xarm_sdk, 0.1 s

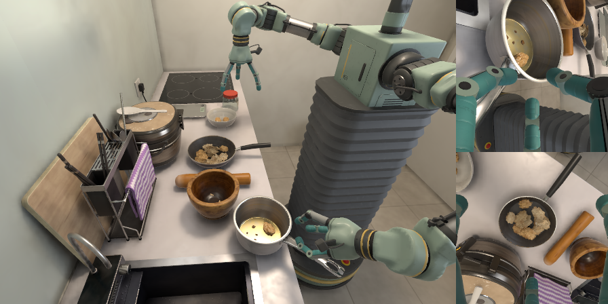R 514 -90 328, 0 0 -100, 0 100 0, 142, tips 0 -82 147, 71 41 147, -71 41 147. L 399 478 148, 51 -63 -58, 39 -43 81, 38, tips 0 27 147, 23 -14 146, -23 -13 146. Camera 622 831 689, -5 -79 -61, -100 7 0
right.set_servo_cartesian([513.9, -90.5, 327.6, -179.9, -0.1, 180.0])
right.set_gripper_position(850)
right.move_thumb(0.0, -81.8, 146.7)
right.move_index(70.7, 40.8, 146.7)
right.move_middle(-70.7, 40.8, 146.7)
left.set_servo_cartesian([399.4, 478.3, 147.9, 125.6, 1.4, 39.9])
left.set_gripper_position(225)
left.move_thumb(0.0, 26.8, 146.7)
left.move_index(23.3, -13.8, 146.0)
left.move_middle(-23.2, -13.0, 146.2)

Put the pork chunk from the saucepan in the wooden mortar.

right.set_servo_cartesian([513.6, -90.3, 327.6, -180.0, -0.1, 180.0])
left.set_servo_cartesian([391.4, 467.1, 146.9, 124.8, 4.1, 37.9])
left.set_gripper_position(226)
left.move_thumb(0.0, 26.6, 146.7)
left.move_index(23.6, -13.9, 146.2)
left.move_middle(-23.5, -13.2, 146.3)
